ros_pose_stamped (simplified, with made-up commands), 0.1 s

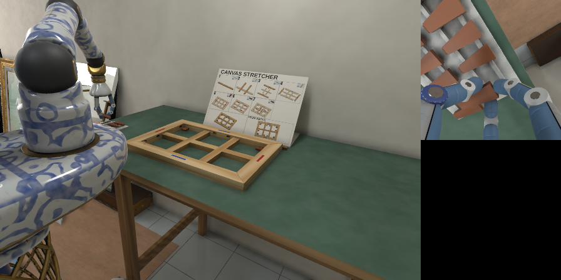R 469 433 54, 0 -2 -100, 89 46 -1, 18, tips 0 -20 148, 11 6 148, -16 10 148. Base. Camera -218 -581 404, 79 49 -38, 54 -84 3
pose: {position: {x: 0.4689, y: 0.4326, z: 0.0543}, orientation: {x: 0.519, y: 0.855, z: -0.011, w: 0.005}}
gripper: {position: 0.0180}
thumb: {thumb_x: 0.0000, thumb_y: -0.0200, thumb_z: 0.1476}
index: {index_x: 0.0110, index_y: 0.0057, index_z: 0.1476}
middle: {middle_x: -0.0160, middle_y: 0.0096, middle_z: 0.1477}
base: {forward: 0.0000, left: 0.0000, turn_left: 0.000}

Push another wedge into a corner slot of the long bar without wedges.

pose: {position: {x: 0.4665, y: 0.3869, z: 0.0664}, orientation: {x: 0.616, y: 0.788, z: -0.014, w: 0.002}}
gripper: {position: 0.0029}
thumb: {thumb_x: 0.0000, thumb_y: -0.0187, thumb_z: 0.1471}
index: {index_x: 0.0093, index_y: 0.0051, index_z: 0.1464}
middle: {middle_x: -0.0138, middle_y: 0.0078, middle_z: 0.1466}
